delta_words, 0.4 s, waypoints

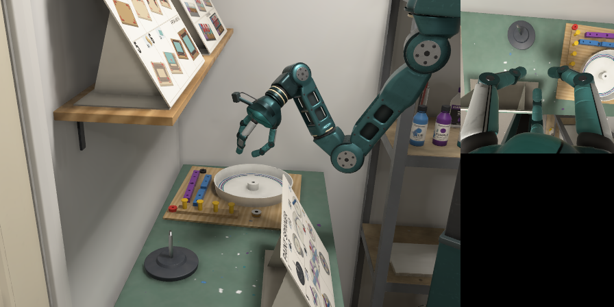R 50 519 1288, -43 90 5, 50 19 85, 43, tips 0 -30 153, 26 15 152, -26 15 152. Base. Camera 869, 0 39 92, 100 -1 0

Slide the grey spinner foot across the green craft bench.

R down 75 open 1t500500500i500500500m500500500 B500500500
